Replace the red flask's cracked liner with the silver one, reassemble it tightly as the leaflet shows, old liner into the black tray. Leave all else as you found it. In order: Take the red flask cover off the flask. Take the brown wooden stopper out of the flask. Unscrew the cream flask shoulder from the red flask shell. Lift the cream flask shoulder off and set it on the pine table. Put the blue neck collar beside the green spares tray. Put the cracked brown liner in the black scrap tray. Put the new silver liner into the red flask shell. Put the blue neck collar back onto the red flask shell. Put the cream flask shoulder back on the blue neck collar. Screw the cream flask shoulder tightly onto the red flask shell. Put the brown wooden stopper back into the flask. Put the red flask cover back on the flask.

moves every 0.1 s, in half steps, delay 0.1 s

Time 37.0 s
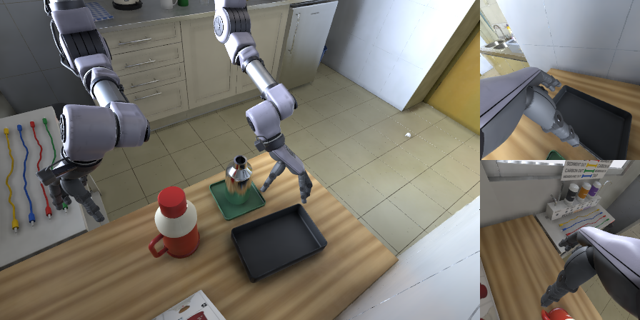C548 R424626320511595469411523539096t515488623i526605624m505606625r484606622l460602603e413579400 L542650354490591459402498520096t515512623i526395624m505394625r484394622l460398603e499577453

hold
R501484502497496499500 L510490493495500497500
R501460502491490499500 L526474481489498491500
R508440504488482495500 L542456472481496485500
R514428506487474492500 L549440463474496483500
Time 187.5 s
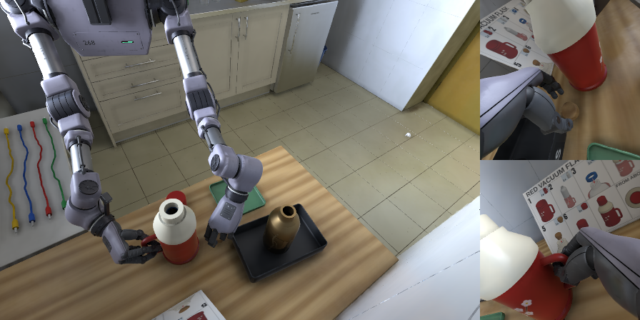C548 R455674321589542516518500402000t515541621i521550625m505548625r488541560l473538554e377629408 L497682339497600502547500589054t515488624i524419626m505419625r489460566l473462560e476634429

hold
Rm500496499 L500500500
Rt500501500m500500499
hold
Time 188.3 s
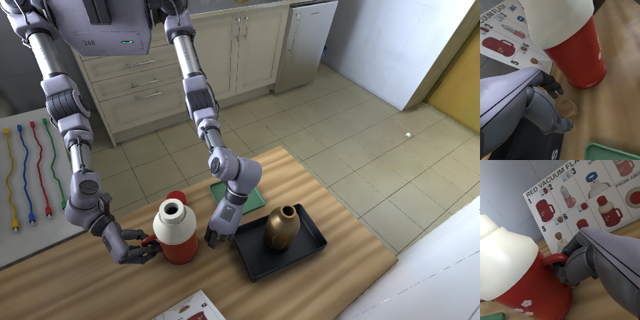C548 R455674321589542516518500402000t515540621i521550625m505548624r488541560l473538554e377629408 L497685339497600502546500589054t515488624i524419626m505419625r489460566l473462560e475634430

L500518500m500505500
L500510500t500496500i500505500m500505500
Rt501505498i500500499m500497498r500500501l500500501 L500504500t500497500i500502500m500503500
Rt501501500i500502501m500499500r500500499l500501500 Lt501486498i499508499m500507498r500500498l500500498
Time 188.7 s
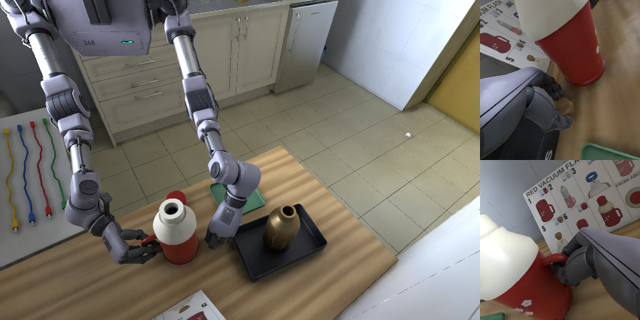C548 R455674321589542516518500402000t515540621i521550625m505548625r488541560l473538554e377629408 L497688339497600502546500589042t515482624i523424626m505424625r489460566l473462560e475634429

Rr500500499 Lt500499500i500501500m500501500r500501500l500501500
Rr500500499 L500500500t500494499i500505499m500505499r500500499l500500499
Rt501505498i500499499m500498498r500500501 Lt501483496i499510498m500510498r500500498l500500498
Rt502515494i499493497m500493496r500500501 Lt503470490i499517496m500516495r500500497
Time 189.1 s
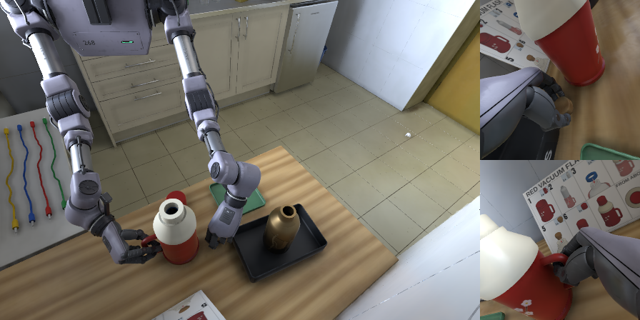C548 R455674321589542516518500402000t515540621i521551626m505548625r488541560l473539554e377629408 L497688339497600502546500589032t515476624i523429625m505429625r489460564l473462558e475634429

Rt503520491i499490495m500491494r500500499l500500499 Lt503469489i499516496r500500497l500500497
Rt502512495i500496498m500495497r500501497l500501498 L500496500t503467488i499518495m500517494r500500497
Rt501503499i500501500m500500499 L500472500t503468488r500500497l500500498
Rt500499500i500503501m500502501r500501497l500501498 L500444500l500500498
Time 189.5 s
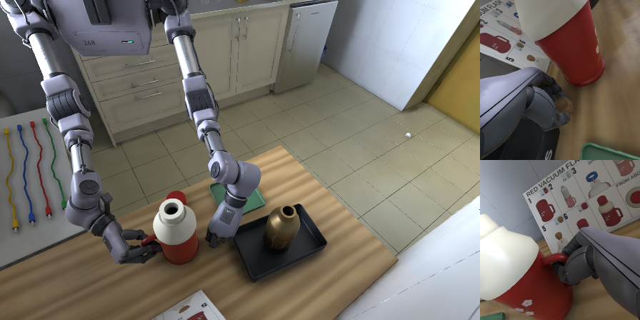C548 R456674321589542516518500402000t515542621i521549625m505546624r488542558l472540553e377629408 L497687339497600502547500589030t515475624i523430625m505430625r489460561l473462556e475634429

Rt500499500i500503501r500500499l500499500 L499424498500502500500r500499497l500500498
Ri500503501r500499502l500499501 L496418499
Rr500499503l500499502 L496442499t504468488r500499498l500499498
Ri500501500r500499503 L498480501
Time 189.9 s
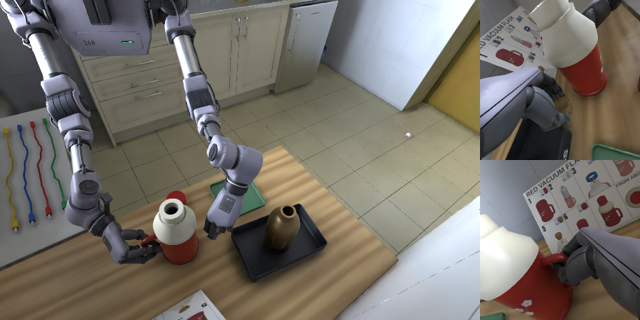C548 R455674321589542516518500402000t515541621i521552626m505548625r488542558l472539553e377629408 L496672339498600501547500588030t515475624i523430625m505430625r488459558l473462553e476634430

Ri500499500 L500496500r500499498
Ri500498499l500499501
Lt505468488r500499499l500499499
Rt499488502i500501500m500501501r500499506l500499506
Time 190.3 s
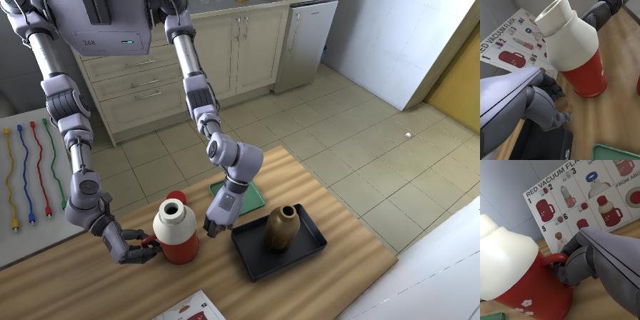C548 R455674321589542516518500402000t515541621i521552626m505548625r488541560l473539554e377629408 L496670339497600502547500588030t515475624i523430625m505430625r488458556l473461552e476633429

Rt499491501i500501500l500499505 L499496498
L496476493
Rt500494501i500499500m500501500r500500502 L494452487
Rt500496502 L492430482
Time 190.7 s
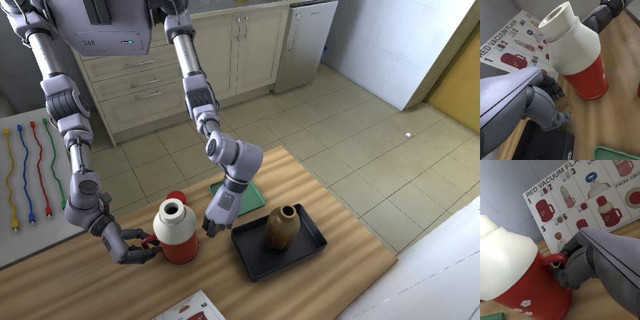C548 R455674321589542516517500402002t514534621i521553626m505549626r489540566l473537559e377629408 L495665337497600502547500588030t515475624i523430625m505430625r488458556l472460551e476631427

Rt500497502 L491416478
Rt501494502 L488410475
Rt502504499i499494497m500495497r500500499l500500499 L484408476
Rt503515495i499489495m500490494r500500497l500500497 L474410479
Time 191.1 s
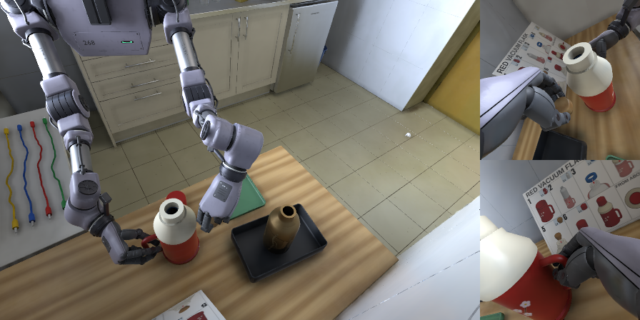C548 R455674321589542516517500402002t514533622i521551626m505550625r489540566l473537559e377629408 L493649333497600502547500588030t516475624i523430625m505430625r488458556l472460551e475624422

Rt503523491i499486493m500488492 L465414484
Rt503519492i499490495m500492495r500500497 L449430491
Rt502510496i500494497m500497498r500500497l500500498 L434442496
Rt501501500i500499500m500501501r500500497l500500498 L430464503
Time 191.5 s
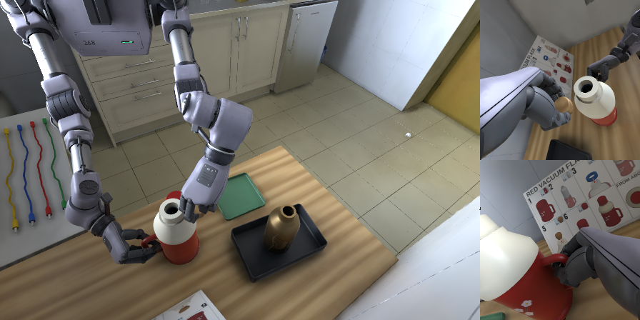C548 R456674321589542516518500402000t515539621i520547624m505544622r489540563l473537556e377629408 L484632330497600502547500588030t516475624i523430625m505430625r488458556l472460551e470616416

Rt500493502i500502501m500504502r500500497l500500498 L431478507
Ri500502501m500504502r500501497l500501498 L446492509
Rr500501498 L461498508
Rt501506498i500496498m500497498r500501500 L479500507
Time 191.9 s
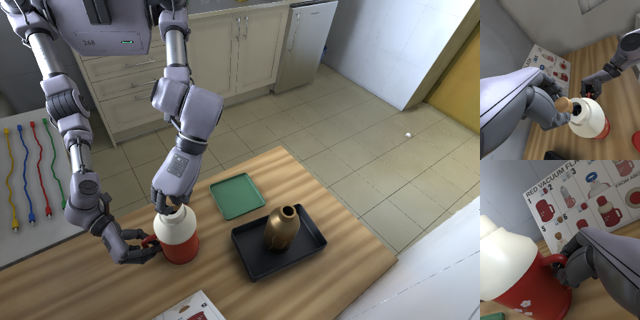C548 R455674321589542516518500402000t515536622i521550625m505548624r488541559l473538554e377629408 L470627331497600502547500588030t516475624i523430625m505430625r488458556l472460551e460619415

Rt502517494i499490495m500491495r500501500l500501500 L490500503
Rt503521492i499488495m500489494r500501499l500501499
Rt502515494i499491496m500493496r500501497l500501498
Rt501506498i500496498m500498499 L500500500501500502500
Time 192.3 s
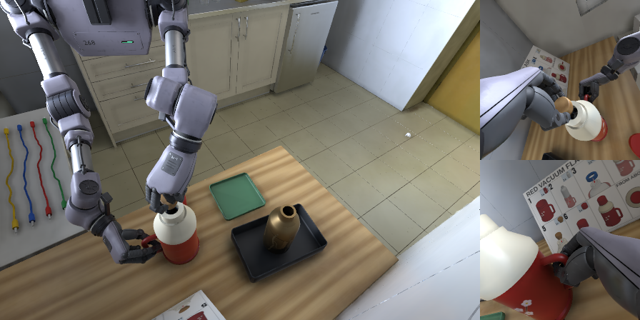C548 R456674321589542516518500402000t515540621i520548624m505545622r488542558l472539553e377629408 L468627332497600502547500588030t516475624i523430625m505430625r488458556l472460551e459620415

Rt500497501i500500499m500502501r500501498l500501498 L500500500
Rt500493502i500502501m500504502
Rr500500501l500500501 L500502500t504464485i499519495m500518493r500499500l500499500
Rt500499500i500498500m500500499r500499503l500499503 L503514501499500498500t504461483i498521494m500520492
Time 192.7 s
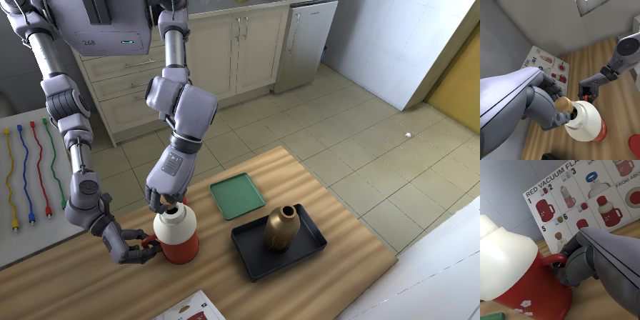C548 R455674321589542516517500402000t515537622i521550625m505548624r488543556l472540551e377629408 L468627331496600502547500588030t516475624i523430625m505430625r488458556l472460551e459620415

Rt502511496i499492497m500494497 L503526501
Rt503521491i499487494m500489494r500500501l500500501 L501532502
Rr500500499l500500499 L500532500
Rt502511496i499494496m500496497r500501498l500501498 L500528500
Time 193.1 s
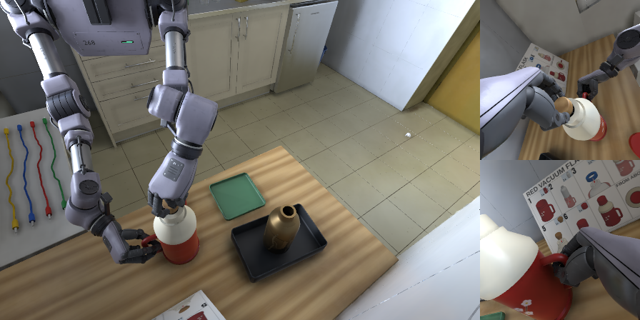C548 R455674321589542516518500402000t515540621i520547624m505545623r488542558l472539553e377629408 L469633332497600502547500588030t515475624i523430625m505430625r488457556l472460551e459622416

Rt501501500i500498499m500501500r500501498 L500522500
Rt500493502i500502501m500504502r500501498l500501498 L500518500
Ri500502501r500500499l500500499 L500524500502500499500
Rr500499502l500499501 L499532503
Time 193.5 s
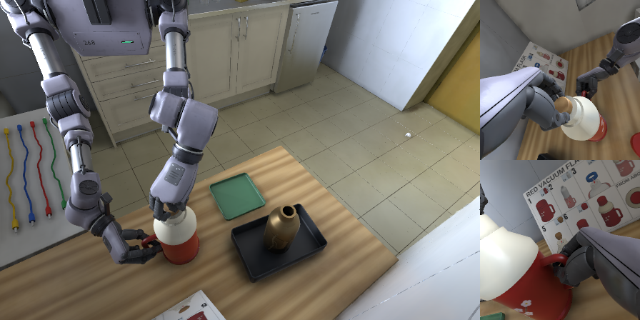C548 R455674321589542516517500402000t515538621i521550625m505548624r488543556l472540551e377629408 L469636331498600501547500588030t515475624i522431625m505431625r488457556l472460551e458624417

Rt501505498i500495498m500497498r500498503l500499503 L499538503
Rt502516494i499490495m500491495r500499503l500499502 L499536504
Rt503520492i499488494m500490494r500501500l500501500
Rt502515494i499491496m500493496r500501498l500501498 L500524506
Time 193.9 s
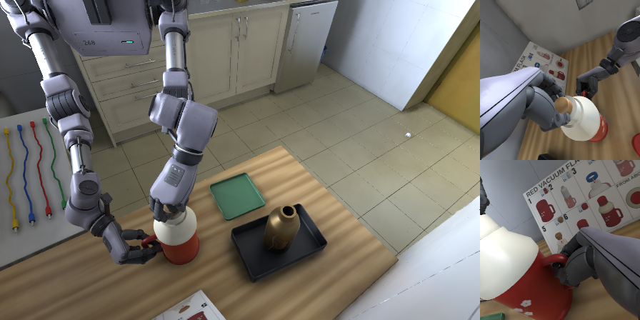C548 R456674321589542516518500402000t515540621i520548624m505545623r488542558l472539553e377629408 L469636331498600501547500588030t515476624i522432625m505431624r488457556l472460551e458625418

Rt501506498i500496498m500498499 L499514504
Rt500497501i500500501m500502501r500501498l500501498 L499506504
Rt500493502i500502501m500504502r500501498 L501498502
Rr500500501l500499501 L501496502
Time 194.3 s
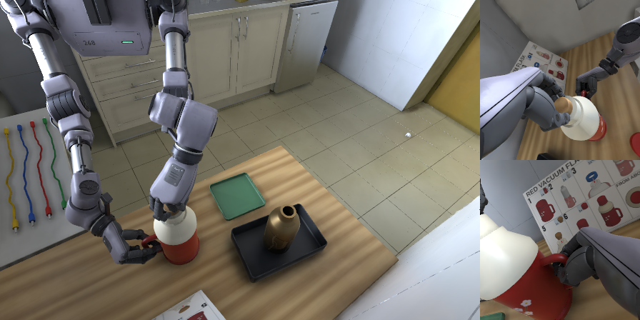C548 R456674321589542516518500402000t515539621i521550625m505547624r488543556l472541551e377629408 L469636332498600502547500588030t514476624i522431625m505431624r488457556l472460551e458624417

Rt500499500i500498499m500499500r500498503l500498503 L501494502
Rt501511496i500494497m500493496
Rt503522491i499491495m500489493r500499501l500500501
Rt502514495i500496497m500494496r500501498l500501498
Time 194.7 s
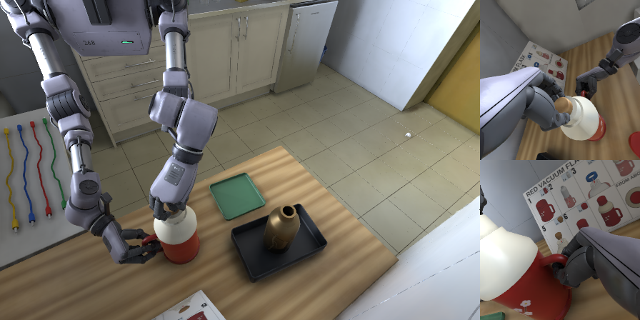C548 R455674321589542516518500402000t514538621i520545624m505545622r488542558l473539553e377629408 L469636332497600502547499588030t514476624i522431625m505431625r488457556l472460551e459624417

Rt501504499i500501500m500500501
Rt501495501i500505501m500504502r500501498 L499496498t504469489i499516495m500515494
L499498498t501489498i500505499m500505499
Rr500499502l500499501 L499500498t500501500i500499500m500499500
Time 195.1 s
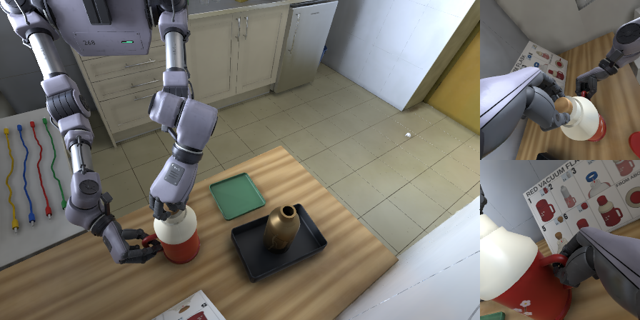C548 R455674321589542516518500402000t514537622i521549625m505547624r488543556l472540551e377629408 L468636332497600502547499588030t514476624i522431625m505431625r488457556l472460551e459624417

Rt500502500i500498500m500499500r500499503l500499503
Rt502513496i499492497m500493497r500499503 Li500499500m500499500
Rt503523491i499487494m500489494r500500501l500500501 L500502500t500499500i500499500m500499500
Rr500501499l500501499 Lt500501499i500497500m500497500
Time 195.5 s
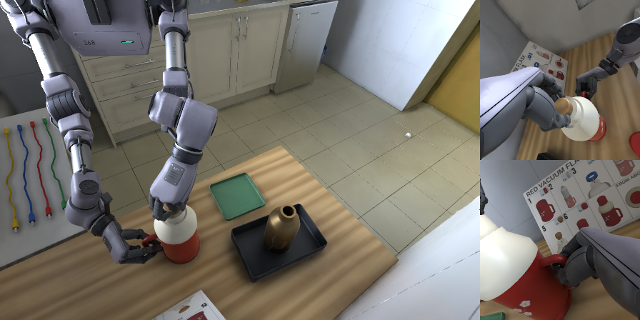C548 R455674321589542516518500402000t515539621i520548625m505546623r488542559l473539554e377629408 L469636332498600502547499588035t514479624i523430625m505429625r488457556l472460551e458624417

Rt502511496i499493497m500493497r500501497l500501498 Lt501506499i501493500m500493500r500501503l500501502
Rt501501499i500495498m500497499l500501498 L500496500t501509499i501490500m500490500r500502506l500501504
Rt500493502i500499500m500500501r500501498l500501498 L500474500t501511500i501489500m500489500r500503507l500501504
Ri500500501m500503501l500500499 L499454504500498500500t500510501i501489500m500489500r500502506l500501505
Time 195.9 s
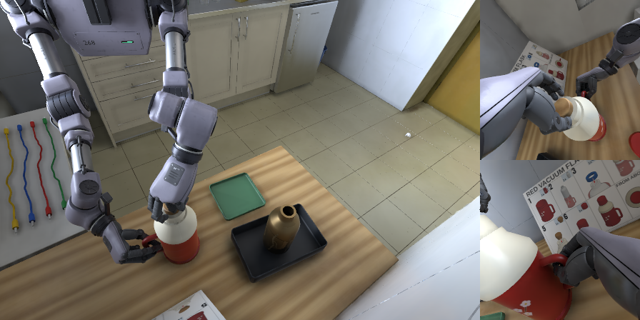C548 R455674321589542516517500402000t515539621i520548625m505545624r488543556l472540552e377629408 L468635332497600502547499588050t515486623i523421625m505421625r488458560l472461554e458624417

Ri500502501m500504501r500499502l500499501 L491460526500492506500t500509501i501489500m500489500r500501504
Rt500502499i500500499m500502499r500498503l500498503 L479482553502486514500t500509500i501489500m500488500r500500503l500501503
Rt501514495i499494496m500495496 L471510574504480520500t500509500i501489500m500489500l500501502
Rt503523490i499489494m500490493r500500501l500500501 L466526586505476523500i501494500m500494500
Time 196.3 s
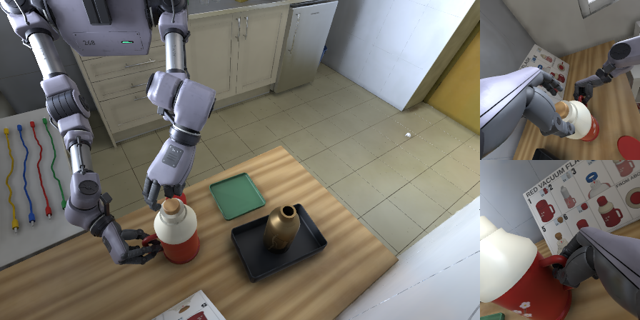C548 R455674321589542516518500402000t515536622i520547625m505547624r488542558l473539553e377629408 L465628339491600502540502591075t515497624i525407625m505407625r489460565l473462558e458626418

Rt502518493i499492495m500492496r500501498l500501498 L470538585506474525500i500498500m500498500
Rt501507498i500496498m500497499 L474546577504474526500i500501500m500501500
Rt500497501i500498500m500498501r500501498l500501498 L485556564504476526500
Rt500494502i500500501m500500502r500501498l500501498 L494566554506476525500
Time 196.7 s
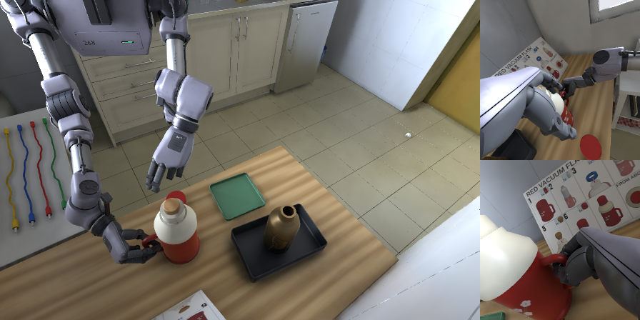C548 R455674321589542516518500402000t515539621i521549625m505546623r488543557l472540551e377629408 L458638358470595500519506598084t515503624i525404625m505403625r489460566l473462559e455647437

Ri500502500m500503501r500500501l500500501 L505578542505476523500
Rr500499502l500499502 L512588532503476524500
Rt500502499i500499499m500501499r500498504l500499503 L520594523503476524500
Rt501513495i500495497m500494496l500499502 L525600519503474524500
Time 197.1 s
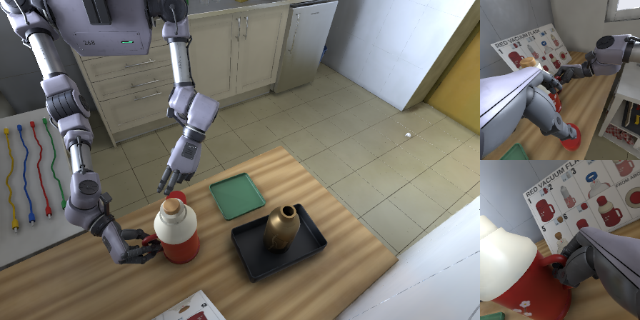C548 R455674321589542516518500402000t514535623i520547624m505548624r488542558l472539552e377629408 L459654365456590496502505600084t515503624i525404625m505404625r489460566l473462559e458656451

Rt503523490i499491495m500490494r500500501l500500501 L524594517503476522500
Rt502515495i500495497m500494497r500501497l500501498 L522586516502478520500
Rt501505499i500501500m500500501r500501497 L516570512503482516500
Rt500495501i500505501m500504502 L511548509502486512500
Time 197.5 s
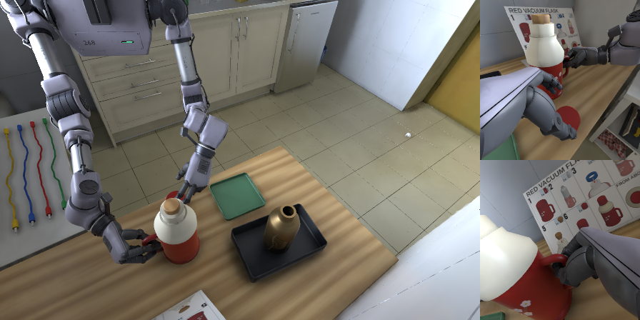C548 R456674321589542516518500402000t514539622i520547624m505546623r488542557l472540552e377629408 L464675368442581489483501599084t515503624i525404625m505404625r489460566l473462559e464663471

Rt500495501r500501499 L508526504
Rr500500501l500499501 L503510501501498502500
Rt501503499i500498499m500499499r500499503l500499502 L500504500
Rt502514496i499492497m500493497
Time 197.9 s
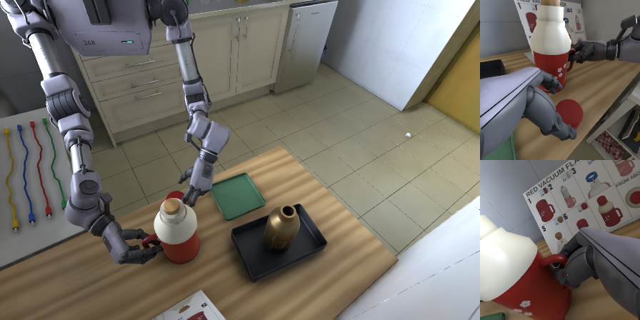C548 R455674321589542516518500402000t514535622i521550625m505549624r488542557l472540552e377629408 L464678369440579488480500598084t515503624i525404625m505404625r489460566l473462559e465663473

Rt503523491i499487495m500489494r500500501
Ri499489495r500501498l500501499
Rt502511496i499493497m500495497l500501498 L497502499
Rt501502499i500495498m500496499r500501498 L491520499
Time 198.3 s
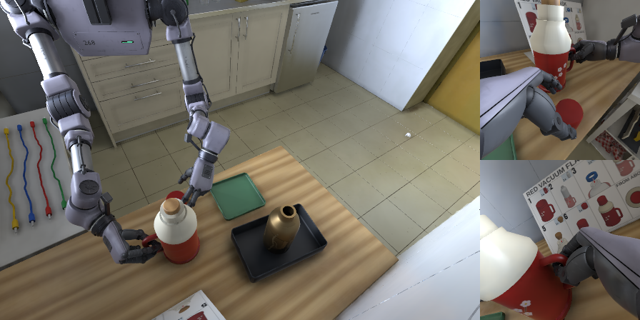C548 R456674321589542516518500402000t514540621i520548624m505545623r488542558l472540553e377629408 L465678369440579488480500598084t515503624i525404625m505404625r489460566l473462559e465663473

Rt500494501i500499500m500500501r500501498l500501498 L482540497498500501500t500498500i500502500m500502500
Ri500499500m500500501r500500499l500500499 L478544497t500494500i500505500m500505500
Ri500503501m500504501r500499501l500499501 L482536497m500505500
Rr500499503l500499503 L491524497t500495500i500505500m500505500
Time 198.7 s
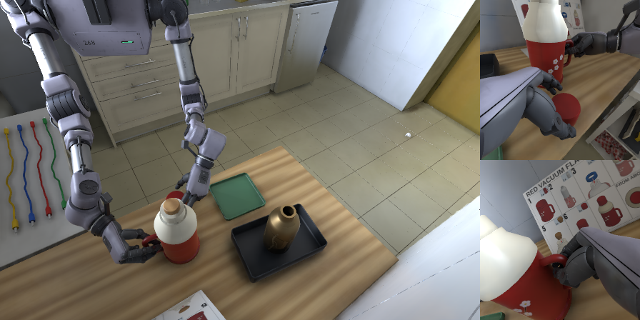C548 R455674321589542516517500402000t514535622i520548625m505545624r488543556l472540551e377629408 L461686368440579487480500598077t515499624i525407625m505407625r489460566l473462559e461664474

Rt500504499i500500499m500501499r500499504l500499503 L497512499t500495500i500505500m500505500
Rt502514495i499493496m500494496 Lt500497500i500502500m500502500
Rt503523491i499487494m500489493r500500499l500500499 Lt500487500i500506500m500506500r500500498l500500499
Rt502518493i499491496m500492495l500501498 Lt500498500i500502500m500502500r500501500l500500501
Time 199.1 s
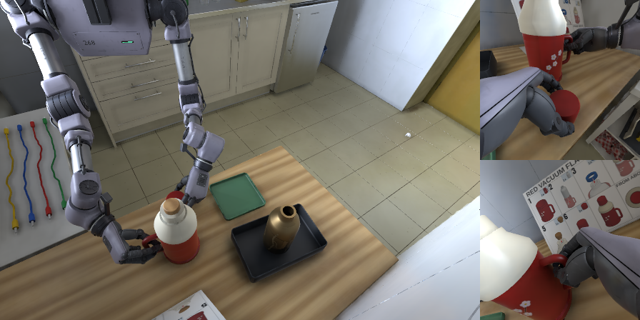C548 R455674321589542516518500402000t514539621i520548624m505546623r488542560l473539554e377629408 L460688368440579487480500598067t515494624i524412625m505411625r489460566l473462559e459665474

Rt501507498i500495499m500497499r500501497 Lt500496500i500505500m500505500r500500501
Rt500498501i500497500m500498501r500501498l500501498 Lt500495500i500503500m500503500r500500501l500500501
Rt500494502i500499500m500499502r500501498 Lt501482499i499508500m500507499r500499498l500500498
Ri500502500m500503501r500500501l500499500 Lt502471495i499512499m500511498r500500497
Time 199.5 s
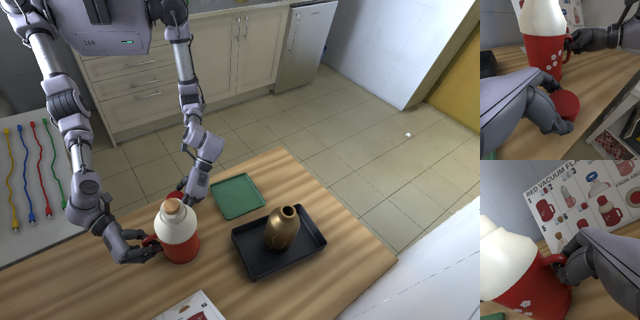C548 R455674321589542516517500402000t514537622i520547625m505545624r488543556l472540551e377629408 L460688368440579487480500598061t515490625i524414625m505414625r489460566l473462560e459665474

Rt500498500r500499502l500499502 Lt502470494i499514499m500513497r500500497l500500497
Rr500499503l500499503 L500486500t503470494i499516499m500515497r500500497l500500498
Rt501505499i500501500m500499499r500499503l500499503 L500458500m500516497r500500497l500500498
Rt502515495i500495497m500493496 L501432496500498500500r500500497l500500498
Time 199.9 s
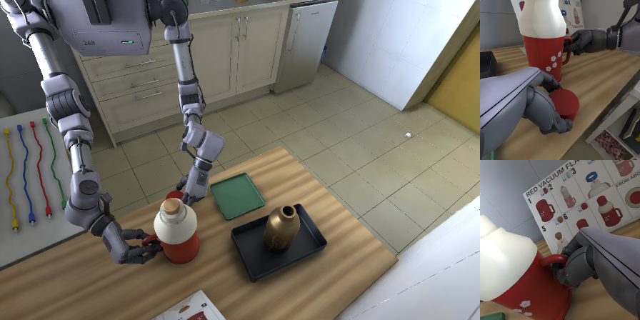C548 R455674321589542516518500402000t514535622i520547624m505549625r488542559l472539553e377629408 L460686368440579487480500598059t514488624i524414625m505414625r489460562l473462557e459665474

Rt502517494i500494497m500492495r500500498l500501498 L503418491500494500500r500500497l500500498
Rt501507498i500499499m500498499l500501498 L503430491
Rt501498500i500504501m500503501l500501498 L501462496500498500500r500499497l500499498
Rt501497501i500505502r500501499l500500499
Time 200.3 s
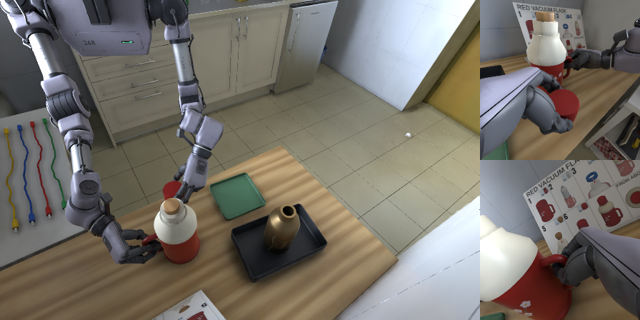C548 R456674321589542516518500402000t513537622i520545624m505546623r488542558l472540552e377629408 L461671367440579485477501597059t514488624i524414625m505415625r489460559l473462555e459664470

Rm500502501r500500501l500500501
Rr500500502l500499502 L500500500r500499499l500499498
Rt502509497i500496498m500496498r500499503
Rt503519493i499490495m500491495r500500501
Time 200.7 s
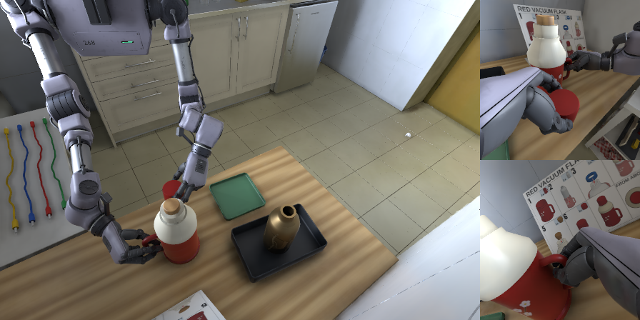C548 R455674321589542516518500402000t514536623i521550625m505549624r488542559l473539553e377629408 L460670367440579485476500597059t514488624i524414625m505415625r488458557l472461552e459663469

Rt503523490i499488494m500489494r500500499l500501499 L501486497
Rt502513495i499493497m500495497r500501497l500501498 L501460491
Rt501503499i500498499m500499500 L503432484500498500500
Rt500495502i500498500m500499502r500501498l500501498 L506412479
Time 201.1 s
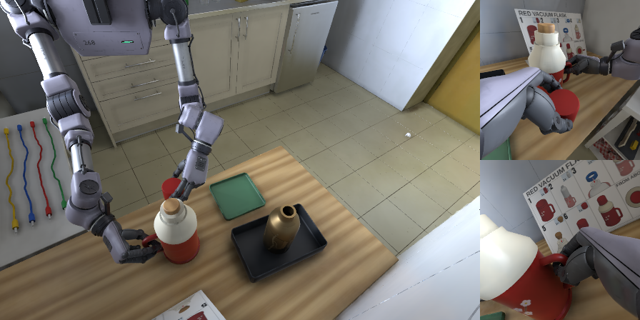C548 R455675321589542516518500402000t515541621i521549625m505546623r488542557l472540553e377629408 L461664365440579485476500597059t514488624i524414625m505415625r488458556l472461552e460663467

Rt500495501m500499501l500500499 L505404477500498500500
Ri500501500m500503500r500499501l500499501 L505398477500498500500
R500500500m500503500r500499503l500499502 L507402470500498500500
Rm500503500r500499503l500499502 L510402459500498500500
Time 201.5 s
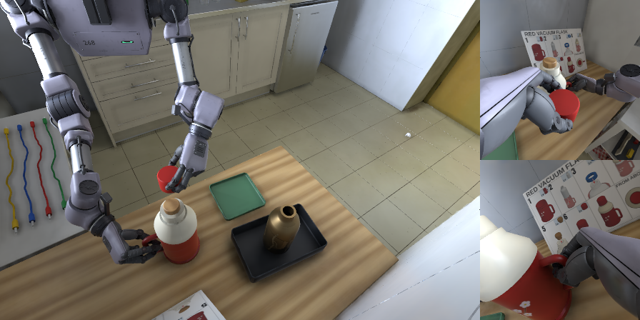C548 R455674321589542516517500402000t515536622i520548625m505547624r488542557l472539552e377629408 L462643360441579484474500597059t514488624i524414625m505415625r488458556l472461552e463658455

Rl500500502 L514416445500498500500
Rt501505499i500501500m500498499r500499502l500499502 L518432431500496500500
Rt501508498i500499499m500497498r500500499l500500499 L519452422
Rt500501500i500503500m500500501r500501498l500501498 L521470420500498500500
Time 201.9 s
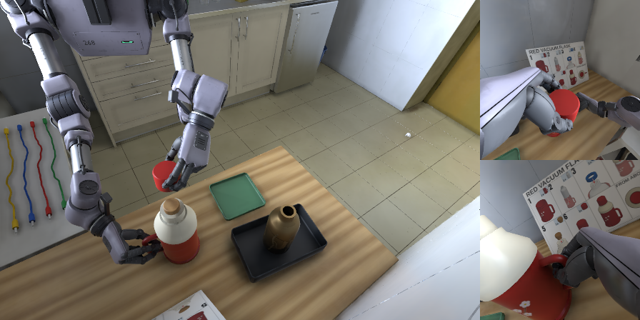C548 R455674321589542516517500402000t514537622i520546624m505547624r488541560l473539554e377629408 L466625345441579483472500596059t514488624i524414625m505415625r488458556l472461552e466642434

Rm500501501r500501499l500501499 L517484429500498500500
Rr500500501l500500501 L514494445
L507500464
Rr500499501 L503502484
